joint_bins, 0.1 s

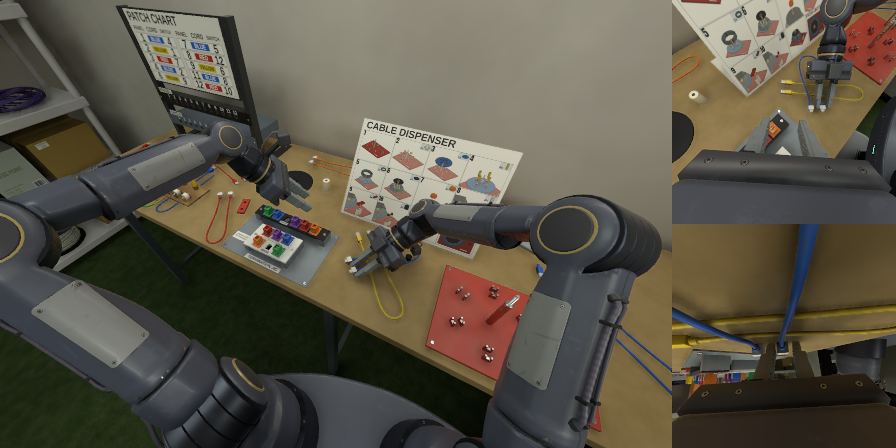R joints -9 48 6 89 27 64 60, 426 43 17, -39 66 -64, -86 -51 0, 23. L joints 61 25 74 94 -12 60 -57, 488 198 179, 27 -58 -77, -91 -42 0, 40. Torso joints 439. Base. Camera 51 19 593, 66 15 -73, 22 -97 0

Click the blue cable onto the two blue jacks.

128 128 128 128 128 128 128 1 128 128 128 128 128 128 128 93 128 128 128 128
